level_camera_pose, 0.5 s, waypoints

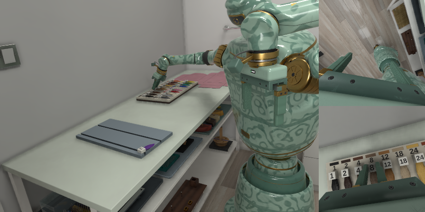R -74 437 1646, -42 87 25, 52 1 86, 22. L 233 240 569, 3 100 1, -26 0 97, 110. Base. Camera 490, -3 33 94, 100 10 0
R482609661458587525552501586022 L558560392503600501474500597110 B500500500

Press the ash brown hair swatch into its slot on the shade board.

R482616661458588523552502586000 L558560392504600501474500597110
